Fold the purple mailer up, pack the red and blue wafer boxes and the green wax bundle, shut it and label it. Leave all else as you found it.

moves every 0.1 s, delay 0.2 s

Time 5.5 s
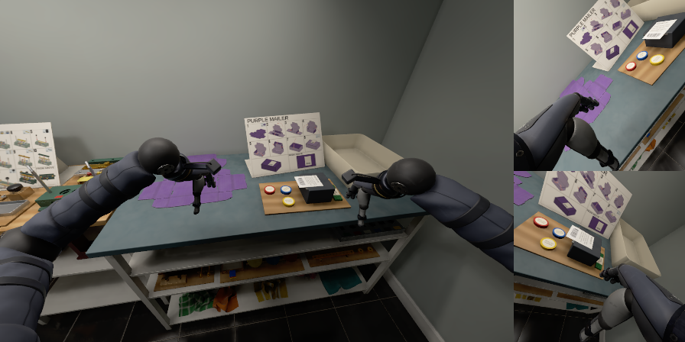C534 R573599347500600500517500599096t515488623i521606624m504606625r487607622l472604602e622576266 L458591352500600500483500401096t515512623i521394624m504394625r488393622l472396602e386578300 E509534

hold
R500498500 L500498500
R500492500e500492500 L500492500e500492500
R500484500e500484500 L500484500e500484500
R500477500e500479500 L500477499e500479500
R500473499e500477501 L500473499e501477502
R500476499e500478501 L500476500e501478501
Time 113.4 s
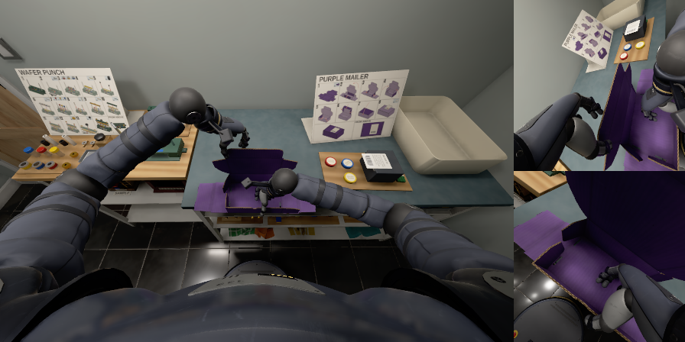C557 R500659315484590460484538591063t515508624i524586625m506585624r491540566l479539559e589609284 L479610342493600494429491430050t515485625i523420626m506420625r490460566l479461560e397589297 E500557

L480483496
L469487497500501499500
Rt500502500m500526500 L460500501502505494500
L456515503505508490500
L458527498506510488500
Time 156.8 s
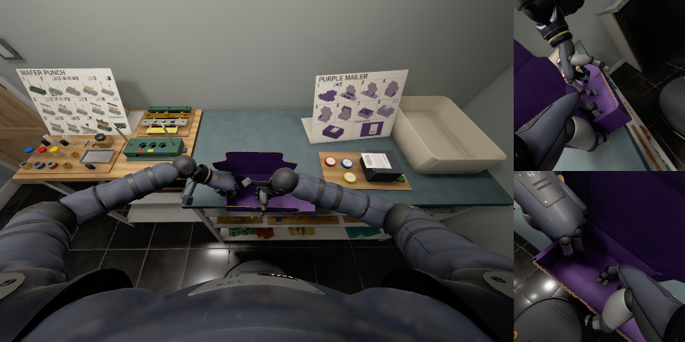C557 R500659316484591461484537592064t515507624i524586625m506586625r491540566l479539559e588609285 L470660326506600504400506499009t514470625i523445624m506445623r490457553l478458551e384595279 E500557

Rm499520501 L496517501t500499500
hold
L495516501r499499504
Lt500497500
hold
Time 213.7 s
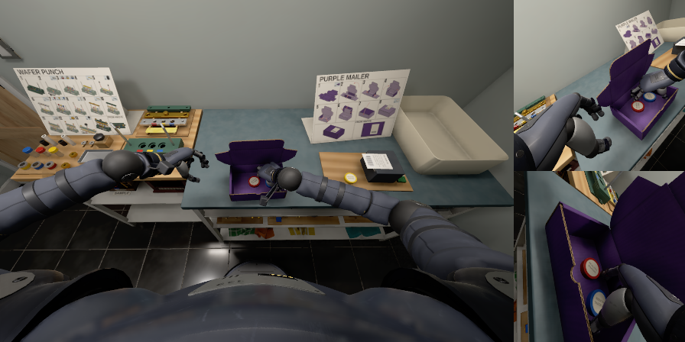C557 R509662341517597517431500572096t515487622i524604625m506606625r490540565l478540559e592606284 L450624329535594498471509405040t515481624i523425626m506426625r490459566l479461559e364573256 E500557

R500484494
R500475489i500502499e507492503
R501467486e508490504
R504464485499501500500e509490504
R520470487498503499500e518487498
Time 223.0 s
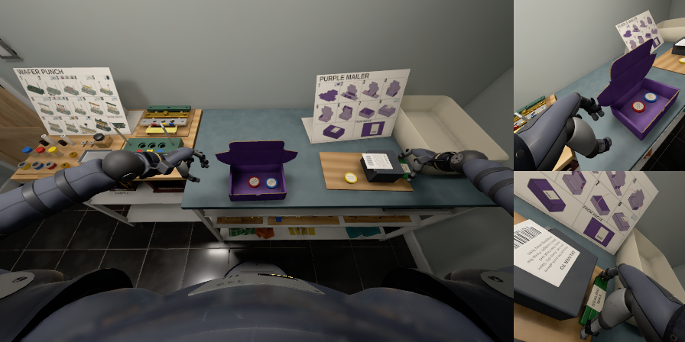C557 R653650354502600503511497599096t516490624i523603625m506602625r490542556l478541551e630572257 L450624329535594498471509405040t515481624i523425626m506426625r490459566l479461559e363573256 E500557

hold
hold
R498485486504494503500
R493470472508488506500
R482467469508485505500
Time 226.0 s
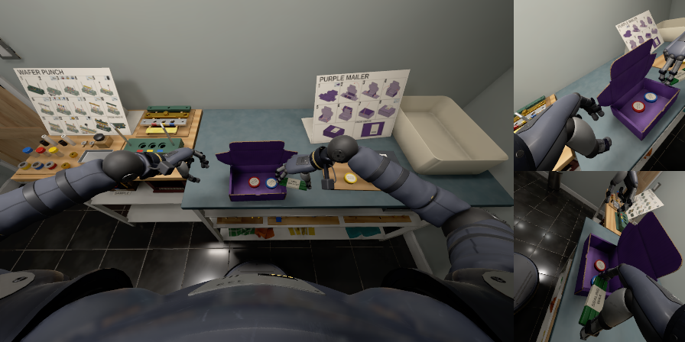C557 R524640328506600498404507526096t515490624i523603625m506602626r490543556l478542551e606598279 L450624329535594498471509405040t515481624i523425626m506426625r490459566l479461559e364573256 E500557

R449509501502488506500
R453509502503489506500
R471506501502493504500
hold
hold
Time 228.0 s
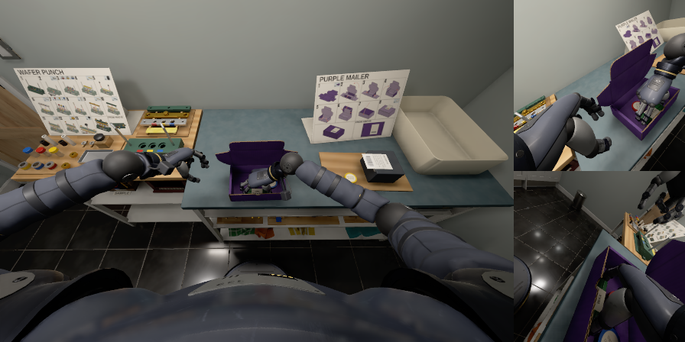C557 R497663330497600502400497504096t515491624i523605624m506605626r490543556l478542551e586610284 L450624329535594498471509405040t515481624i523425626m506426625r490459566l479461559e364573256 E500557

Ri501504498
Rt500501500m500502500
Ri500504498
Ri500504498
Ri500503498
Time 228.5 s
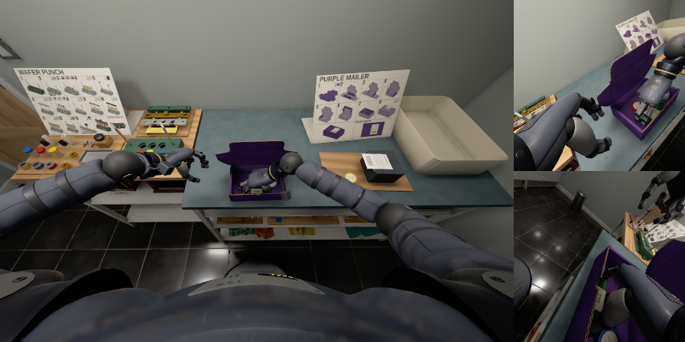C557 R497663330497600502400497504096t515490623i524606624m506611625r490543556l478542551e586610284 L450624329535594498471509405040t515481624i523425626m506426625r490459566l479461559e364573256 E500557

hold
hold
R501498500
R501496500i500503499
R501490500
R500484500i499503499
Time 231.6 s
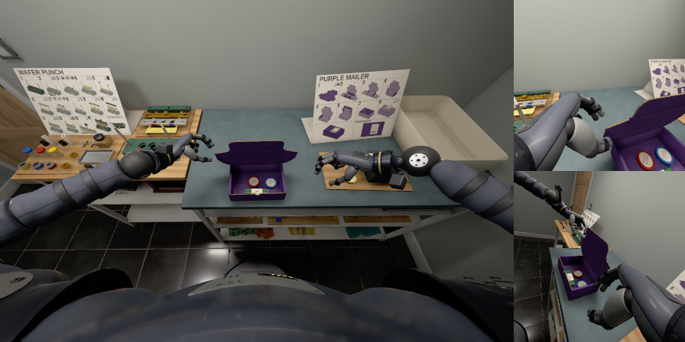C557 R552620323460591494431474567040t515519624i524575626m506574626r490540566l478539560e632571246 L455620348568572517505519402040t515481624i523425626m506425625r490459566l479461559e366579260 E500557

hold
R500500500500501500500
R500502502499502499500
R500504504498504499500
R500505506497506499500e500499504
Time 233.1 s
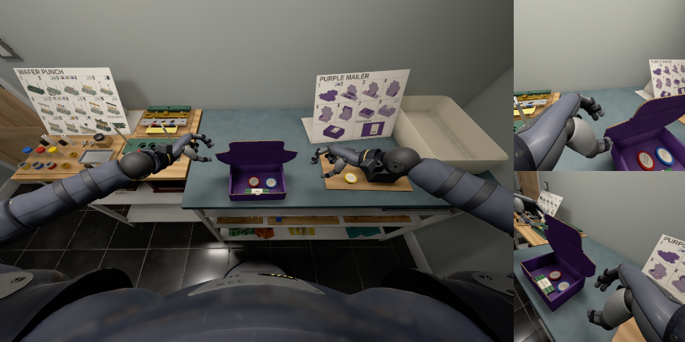C557 R550626337454589499466484593041t515519624i524574625m506575626r490540566l478539560e631572255 L455620348568571517505519402040t515481624i523425626m506425625r490459566l479461559e367579260 E500557

R492496516500511508500e497498513
R491495515500509508500e497497513
R491495513500508508500e497497512
R491494510500507508500e498497510
R491494508500505508500e498497509
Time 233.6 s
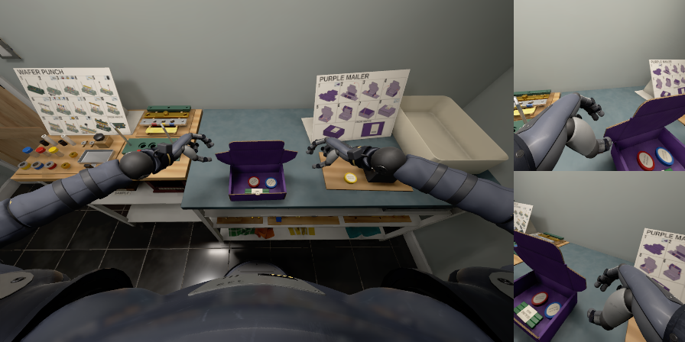C557 R546625345445583508486481597041t515519624i524574625m506575626r490540566l478539560e630572261 L455620348568571517505519402040t515481624i523425626m506425625r490459566l479461559e367579260 E500557

R491494506500503508500e498497508
R492495505500502507500e498496508
R494496504499502505500e498497507
R495497503499501504500e499498505
R496498501e499498504
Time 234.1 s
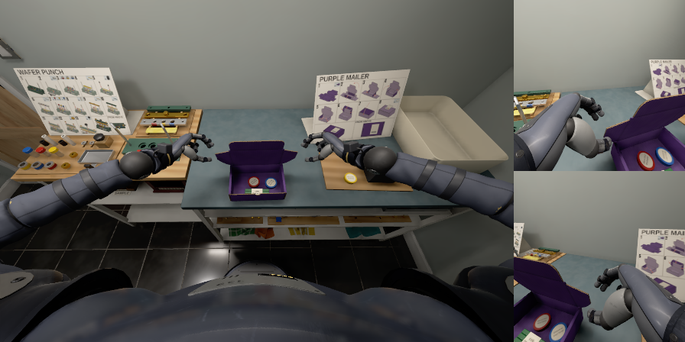C557 R541622350434574513496480598041t515519624i524574625m506575626r490540566l478539560e628570266 L455620348568571517505519402040t515481624i523425626m506425625r490459566l479461559e367579260 E500557

R498499500500501501500e500499501
hold
hold
R500499500
hold
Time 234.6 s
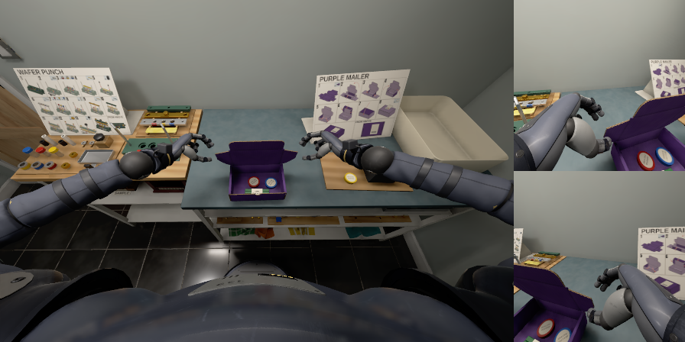C557 R539621351432572513499481598041t515519624i524574625m506575626r490540566l478539560e628569267 L455620348568571517505519402040t515481624i523425626m506425625r490459566l479461559e367579260 E500557

R498502501500499500500t500505500i500495500m500495500 L502502501t500495500i500506500m500505500
R490509504 L508510504499501500500
R482515507499499500500i500495500m500494500 L513518507t500495500i500506500m500505500
R480518506499499500500t500503500i500495500m500494500 L516519508t500496500i500505500m500505500
R484517504t500503500i500496500 L514516505t499496500m500504500
R491510501t500503500 L508509501500500501500t500495499i500504499m500503499
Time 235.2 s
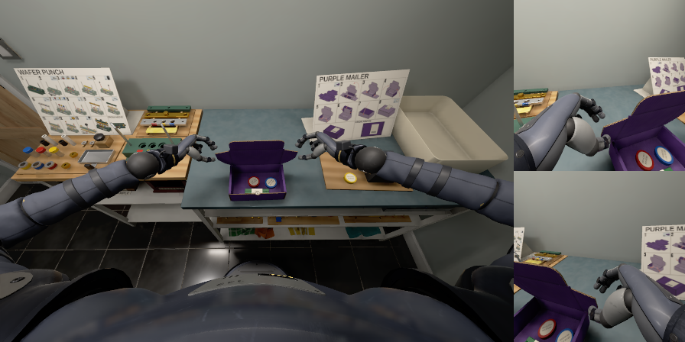C557 R534625353431572511497482598031t515523624i524569625m506569626r490540566l478539560e624575272 L459625350568572516504518402029t516476624i523432626m506431625r490459566l479461559e370585263 E500557

Rt500503500 L503502499t501486497i499508498m500507498r500500497l500500498
Rt500503499i500497499m500498499r500500499l500500499 Lt500499500i501500500m500501500r500501500l500501500
Rt500509498i499494499m500495498r500500497l501500497 Li500498501m500499501r500500501l500500501
Rt500501500i500499500m500499500r501500500l501500499
Rt500506499i500498499m500497499r500500499l501500499 Lt500502500i500501500m500500501
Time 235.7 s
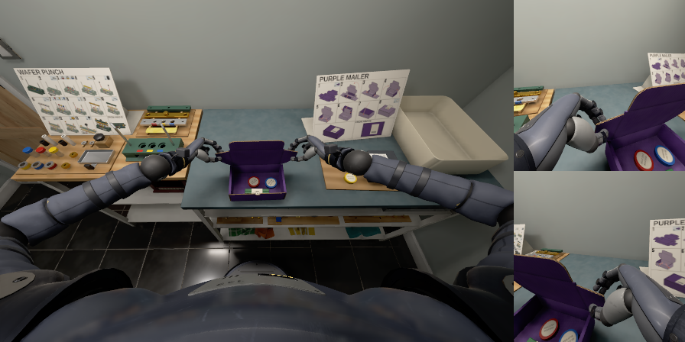C557 R531628353431572511497482598023t516527624i524565625m506565625r490540566l478539560e623578273 L462629351567572516504518402012t516466623i523439625m506438624r490460565l478461558e372587264 E500557

Rt499500502i501497501m500497501r500500502l500500501 Lt500496500i500506500m500505500
Ri500497501l500500501 Lm500506500
Rt500501501i500497501m500497501r500500501 Li500506500m500506500
Rt500505500i500494500m500495500 Lt500496501i500506500m500506500
Rt500506500i500494500m500495500 Lt500496500i500506499m500506499
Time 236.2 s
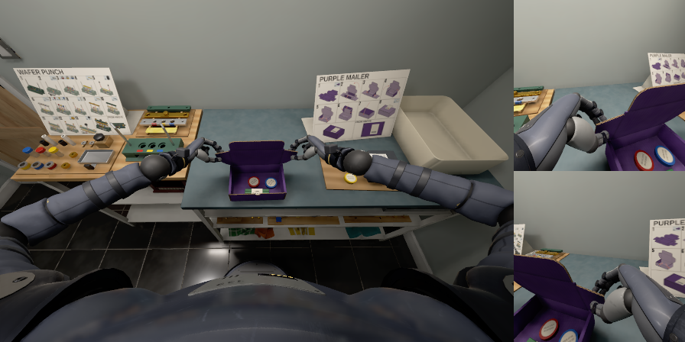C557 R531628353431572511497482598013t515532624i524560626m506560625r490540566l479539559e623578273 L462629351567572516504518402014t515468624i524440626m506439626r490460566l478461560e372587264 E500557

Rt500505500i500494500m500495500 Lt500495500i500506500m500506500
Rt500505500i500495500m500495500 Lt500494500i500505500m500505500
Rt500506500m500496500
Rt501509497i499494498m500496498r500500499 Lt501492497i499504498m499504498r500500499l501500499
Rt502522490i497489494m499491494r500500497l500500498 Lt502479491i497510495m499509494r500500497l501500497
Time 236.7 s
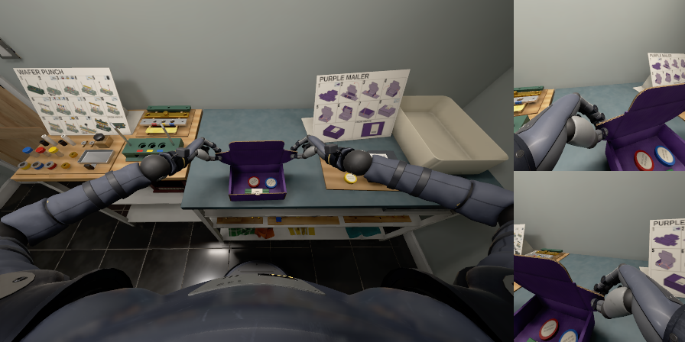C557 R531628353431572511497482598001t515537625i524553626m506554626r490540566l479539559e623578273 L462629351567572516504518402001t515463625i524447626m506447626r490460566l478461560e372587264 E500557

Rt504532483i495484492m498486491l501500497 Lt504469483i496515492m498514490
Rt504533483i495484492m498486491r500500497 Lt504468483i496515492m499514490r500500497l501500497
R500500497500504501500i496483492m497485491r500500497l501501497 L500500498500496499500t504468483i494516492m497516491r500500497l500500498
R499501494500511502500r500500497 L501501494500490498500i492514494m497515492r500500497l500500498
R499502492500515503500r500500497l500500498 L502502491500485497500t504468484r500500497l500500498
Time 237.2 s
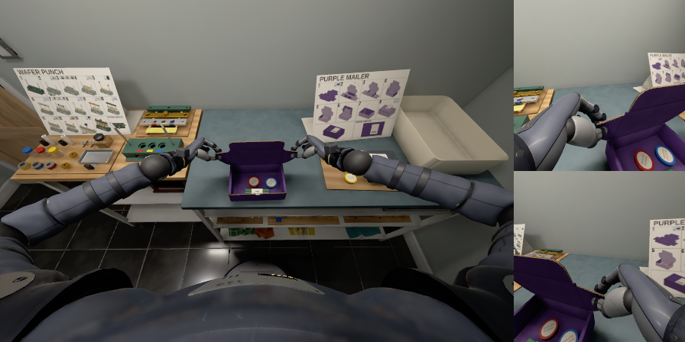C557 R531628353431572512498482598000t515540624i524551625m509552625r490540563l479539557e623579271 L462629351567572516504518402000t516461624i527450625m507448624r490460563l479461556e373589263 E500557

R499501492500517503500t505532483r500500497l500500498 L502501491500483497500i494516493m498516491r500500497l500499498
R498501492500518503500 L503502492500482497500e518531481
R498502492500518504500r500501498l500501498 L503502493500481496500r500499497l500499498
R497502493500519504500 L504503493500481496500
R496502493499519504500e482527492 L505503492500481497500
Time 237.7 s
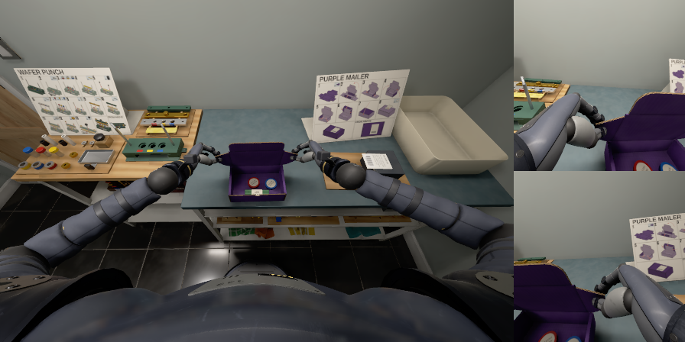C557 R530629350434568531527483595000t514541624i522551625m507553625r490540559l479540553e618594262 L462629348564569535533517407000t514461624i520450625m507448625r490460559l479460553e381604253 E500557

R494502492499518504500t506530485m497482490r500501499l500501499e480527494 L506503492500482497500t507468484m498517490r499499499l500499499
R493502492500518503500e476528495 L507503493500482496500
R492502493500518503500 L508503494500482496500
R492502494500517504500t508530485i497484493m497480489r499501499l500501499 L508503494500483496500m499518489r500499499l500500499
R491502494500516504500 L509503495500484497500e537520494
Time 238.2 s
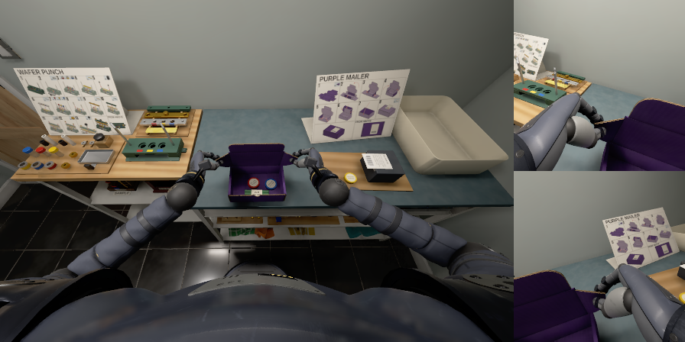C557 R530629347443565551556485582000t513541623i522551625m507555626r490541557l478541552e611605258 L463629345554565554561515422000t513460623i519450625m506447626r490458557l478458552e393617246 E500557

R490502495499516503500 L509502496499484497500e537518497
R491501497499511502500i493487493m497480488r500501499 L508502497499488497500e529513498
R494501498500505501500
Li500518491r500499500
hold
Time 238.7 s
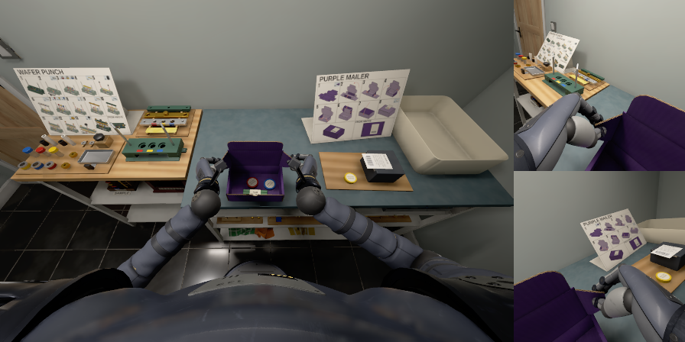C557 R528629345457562565578489562000t514541624i526550625m507555626r490543556l478542551e596618256 L465630343539562568582511443000t514460624i519448626m505448625r490458556l478458551e412627242 E500557

Rt508530484i494485493
R496502499501500501500t508525488i495487495m498483491 L505501498501499500500t505474488i499514494m500514492
R493503495502502501500t508522491i495489496m498485492 L507502495502497499500t504478491i500512495m500512493
R490503494502503501500t507519492i495490496m498486493 L510503494502497499500t503480492i500511495m500511494
R488502495500504501500t507517493m499487493 L512501496501497499500t503482493i500510496m500510495
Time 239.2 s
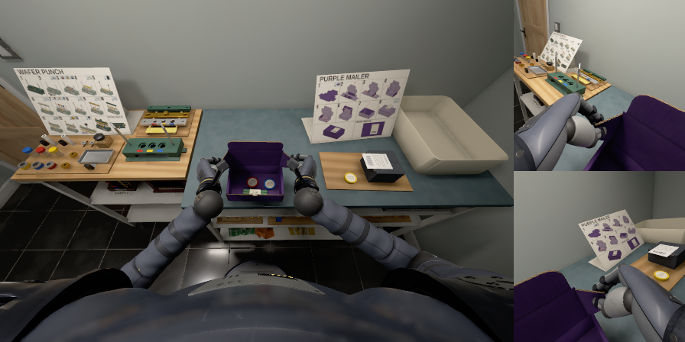C557 R527630344458561567579488560000t514541624i526551626m507555626r490543556l478542551e594619255 L466630342537561570583512445000t514460624i520448626m504448625r490457556l478458551e414628241 E500557

R487502498498504501500t507517494i496490496m501490495 L513500499499496499500t501483493i499510496
R486501500498505502500t506516494 L514500500498495498500t500484494i499510497m501507497
R486501500498506501500t505516494m500492496 L515500501498494498500t499484494m500505497e522504508
R487501500498506501500t505516494i497489495m501494497 L514500501499494499500t497485494i497510496e518503511
R488501500499504501500t503515494 L513500501500496499500i497510496e514502509
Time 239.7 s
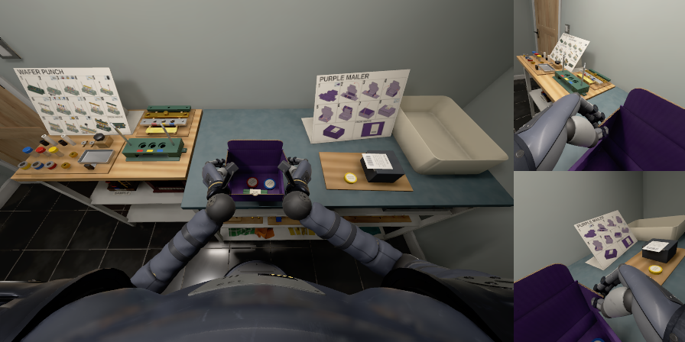C557 R524630343463560571584490553000t516539624i524554627m505551624r490543556l478542551e587623255 L469630341532561573588510453000t518461624i525446626m506450624r490457556l478458551e422630240 E500557

R488501501500502501500 L513500501500498499500t496485494m500504498e511502506
R490504497503500501500t499514495 L511503498502500499500t495486495
R492508492506499501500m499494497e503500493 L508507492506502500500m500504498
R494512487509498501500t497513495m499494497e509499489 L506511487509503500500t494486495m500504498
R494514487509497501500i498486495e509500487 L506513487510503500500
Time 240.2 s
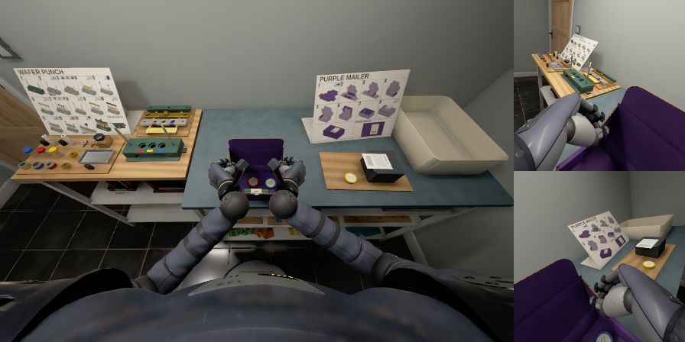C557 R521631342469558575589490544000t520540624i524557627m507552625r490543556l478542551e580626254 L473631340525559577592509462000t519462624i524443627m506450624r490457556l478458551e427631241 E500557

R495515488508497500500 L507514488509502500500
R495516489508497500500 L506515489509500499500
R495518490508496500500 L506517490509499499500t494487495
R496519491508494499500 L505518491509498499500
R497519493508493498500t497513496m499495498 L503518492508498498500
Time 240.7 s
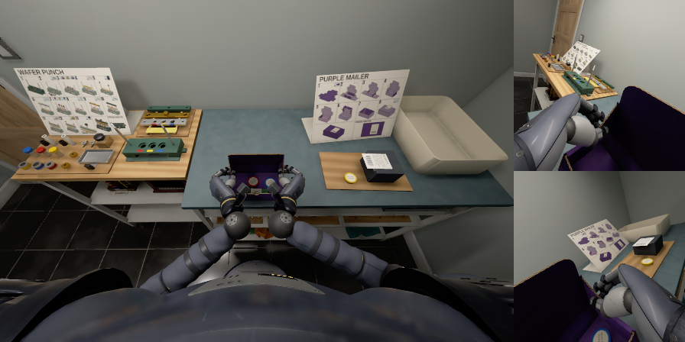C557 R521636336469544585589483541000t519540624i526557627m506552625r490543556l478542551e583626248 L473636335524543587593516467000t517461625i525443627m506449625r490457556l478458551e424630234 E500557

R498518495507493498500 L502518494507497497500
R500517497506494498500 L501516496507495496500
R501515498506496499500 L500514497506494496500e507501505
R501512499t497514495i495485495m500497498 L500511498503496497500i497513495m500504498e502501508
hold
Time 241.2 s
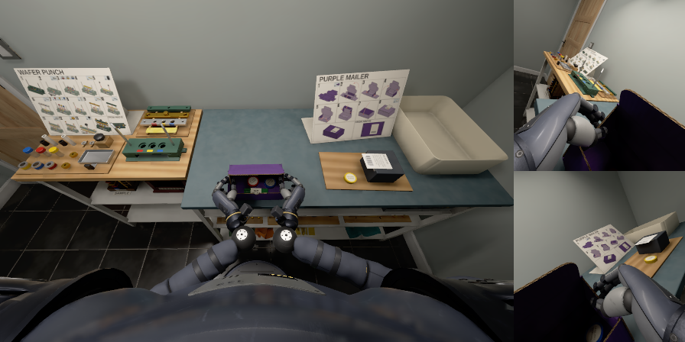C557 R522643333464531588586474544000t518538625i526557627m505550625r490543556l478542551e587624245 L472644331517527595596515479000t515461624i525445627m506449625r490457556l478458551e427631232 E500557

R499504500499499499500
Rt497515494m500499499
Rt497514495i496487495m500499500
R499503501499498499500t498507498i498494498 Lt498487495i497509497
Rt500499500i500501500m500500501 Lt498488496
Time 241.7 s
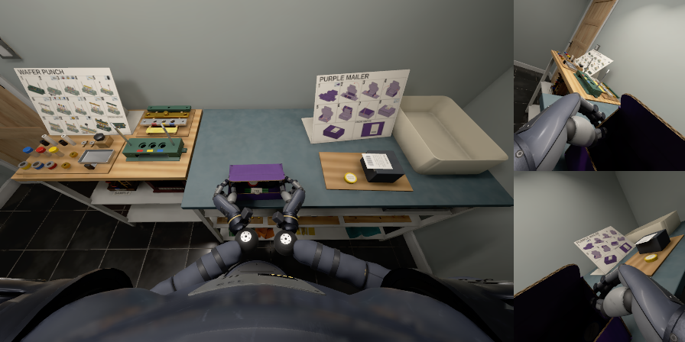C557 R522644333464528589586473543000t518538625i525556627m506550624r490543556l478542551e587625245 L472645331515525596597514482000t514461624i525446626m506449625r490457556l478458551e427631233 E500557

Rt500498500i500502500m500502500 Lm500504499
Rt500497500i500503500m500503500 Lt498489496i497510496m500503499
R499502501t500496500i500503500m500504500
Rt499493499i500509499m500509500r500499502l500499502
Rt498491500i499512499m500513501r500499504l500499503
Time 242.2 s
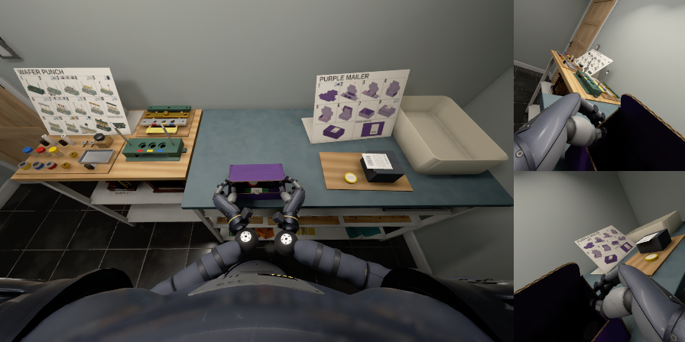C557 R522645332463529588585473545006t518535625i526560627m506552624r490543556l478542551e588624245 L472645330515525596597514482000t514462625i525447626m507449625r490457556l478458551e427631233 E500557

Rt498493500i498508499m500512501r500497505l501498506 Lt499488496
Ri498502499r500499506l501499503
Ri499498499m501503500
Rr500500504l500500502
Rt499500500i500499500r500500502
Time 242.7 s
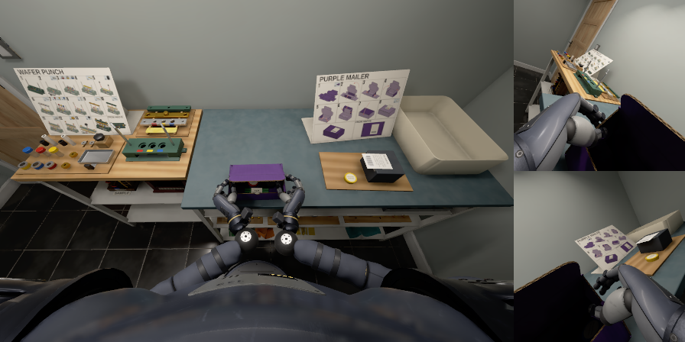C557 R522645332463529588585473545027t516526625i524569625m506567625r490540563l479540556e588624245 L472645330515525596597514481000t515462625i525447626m507449625r490457556l478458551e427631233 E500557

R501499495r500500502
R502498488l500500502
R503497480r500500501
R505495474e510495488
R504495479l501499501
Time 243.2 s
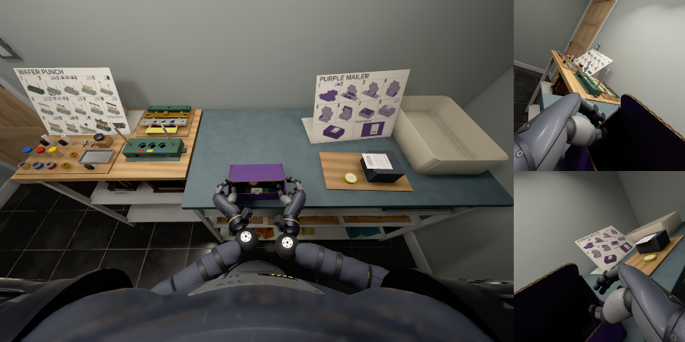C557 R523645329463529588585473545027t515526625i523568625m507567625r490540566l478540558e589624243 L472645330515525596597514481000t515462625i525447626m507449625r490457556l478458551e427631233 E500557

R502498490 L502502501500500500500
Lt500488496
hold
hold
R500500501
R501499501499499500500t500496499i500504500m500504500
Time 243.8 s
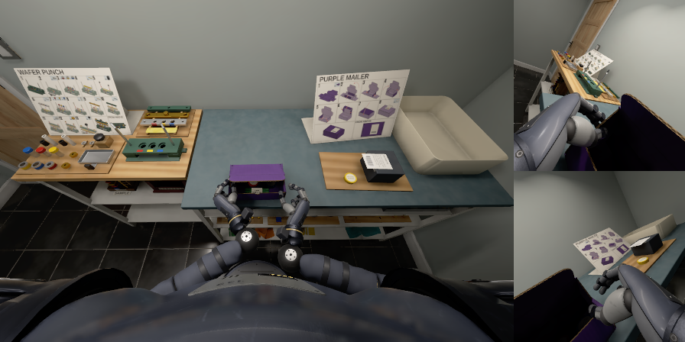C557 R524643322463529588585473545027t515526625i523568625m507567625r490540566l479539560e592623239 L472645331514525596597514482000t515462625i525447626m507449625r490457556l478458551e427631233 E500557

R506493502496493499500t500488499i500512500m500513500
R511487504493487497500t500484500i500516500m500516500
R512485504492484496500 L502501500499498499500
R511486503491484496500 L502501500499496498500t500488496i496510496
R508485503491484496500 L502502500500495497500
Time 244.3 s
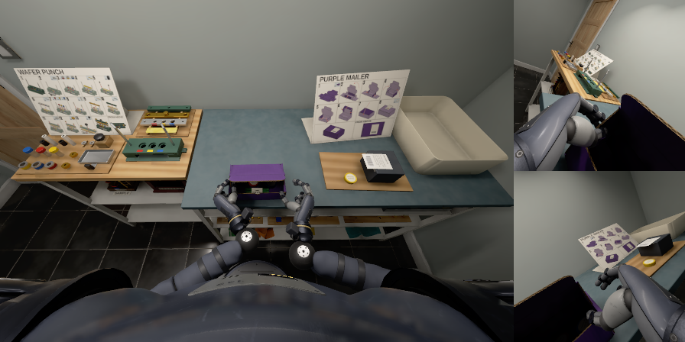C557 R526640323453536580578474557053t515513625i524581626m507581625r490540566l479539560e599618240 L472645331514525596597514482000t515462625i525447626m507449625r490457556l478458551e427631233 E500557

R505485503492484495500 L501502500500495497500
R503485504492484494500 L501501501500495497500
R502486504492484494500e524467517 L501501501500496497500
R499485504492485494500e520469518
R495485504492485493500e515472518 L501501500499499499500
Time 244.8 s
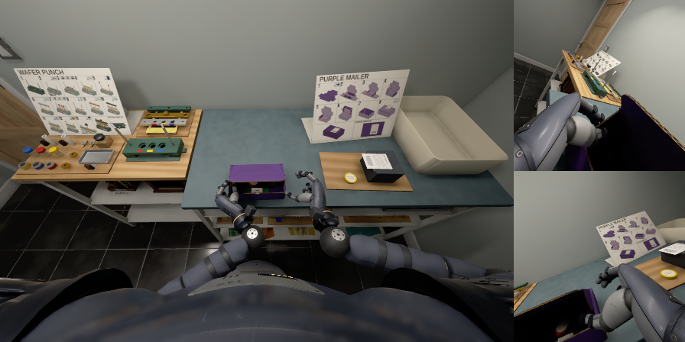C557 R529633324436552557555479581060t515509625i524584625m507584625r490540566l479539560e617601246 L472645331506524597599508492000t515462625i523448626m507448625r490457556l478458551e433632233 E500557

R491485503492485492500
R488484503492486492500
R484483504491487492500
R480482504491487491500
R475480505491487490500 L500501501
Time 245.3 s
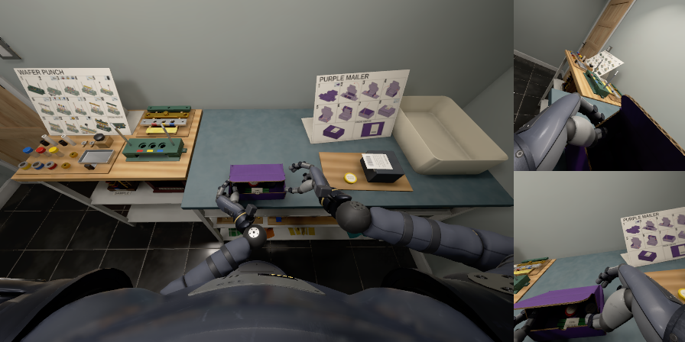C557 R523624324433569527526488596060t515509625i524584625m507584625r490540566l479539560e624587259 L472646331505524597600506493000t515462624i523448626m507448625r490457556l478458551e434632233 E500557

R471478505491488488500
R466477506490490487500e470496558
R463477508490491487500e460492563
R462479510491493486500
R463483512492494485500
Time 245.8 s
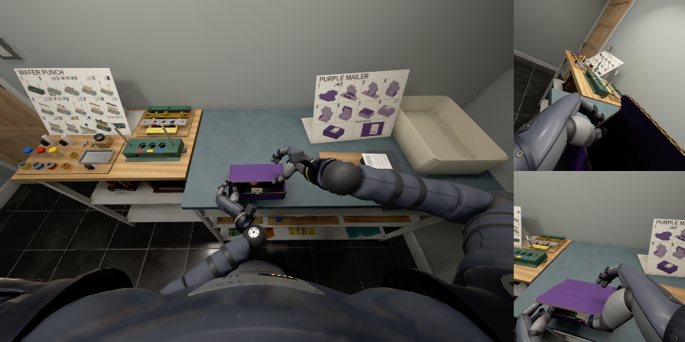C557 R509614326445584504506500600060t515509625i524584625m507584625r490540566l479539560e615585280 L472646331505524597600506493000t515462624i523448626m507448625r490457556l478458551e434632234 E500557

R466494513494495484500
R470506514497496483500
R474521515500495483500 Li499508497m499504498
R479527513502495485500
R488519508e480499508
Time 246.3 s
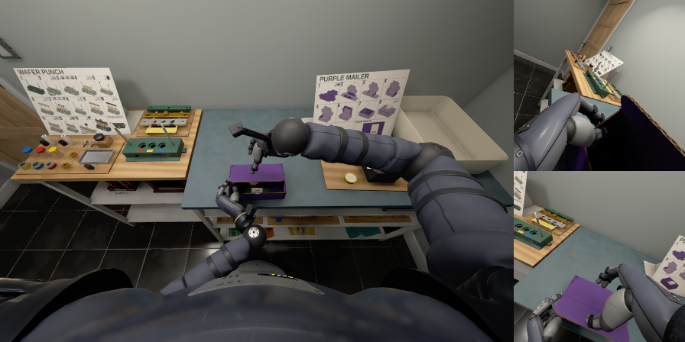C557 R491613333476596490497510599060t515509625i524584625m507584625r490540566l479539560e584579309 L472645331505524597600506493000t515462625i523448626m507448625r490457556l478458551e434632233 E500557

R496506502501500498500
R501500500
hold
R501502499 Lt501484494i497510496m500506497l501500501
R502508495 Lt503474488i495515493m499511494r500501501
